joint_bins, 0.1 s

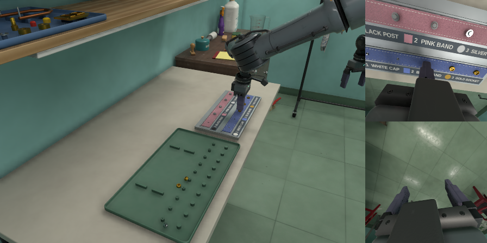R joints 17 1 3 84 -1 -101 -2, 527 -268 76, 0 0 -100, 0 -100 0, 94. L joints 43 42 -53 72 -79 -31 156, 492 340 43, 0 0 -100, 77 -64 0, 0. Torso joints 509. Base. Camera -502 835 627, 83 -19 -52, -23 -97 -1

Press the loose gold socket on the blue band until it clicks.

128 128 128 128 128 128 128 255 128 128 128 127 129 128 127 0 128 128 128 128
